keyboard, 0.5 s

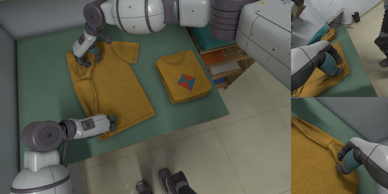R -238 692 463, 10 99 5, -93 11 -36, 22, tips 21 37 153, 30 79 154, 6 80 154. L -148 691 139, 8 99 12, -89 12 -44, 22, tips 21 -37 153, 30 -79 154, 6 -79 154. Base. Camera 721, 2 93 38, 100 -2 0

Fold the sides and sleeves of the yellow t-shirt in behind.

R> d16 w8 i1 e5 j1 L> d15 f1 w8
